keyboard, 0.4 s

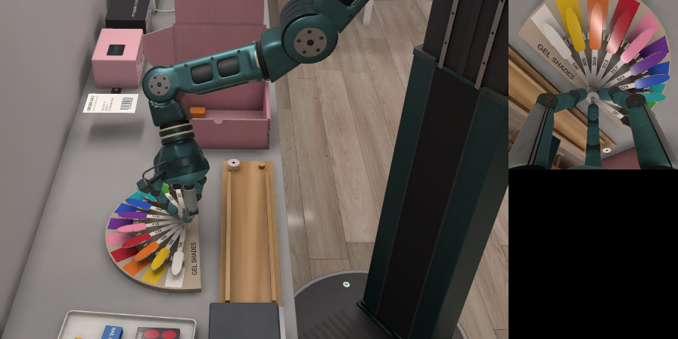R -111 835 888, 0 100 0, -40 0 92, 22, tips 0 -20 152, 16 9 153, -16 9 153. Base. Camera 897, 2 64 77, 100 -3 0

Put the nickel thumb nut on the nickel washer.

> d1 r12 w1 j1 z11 thumb 0 -4 0 index 4 3 0 middle -4 2 -1
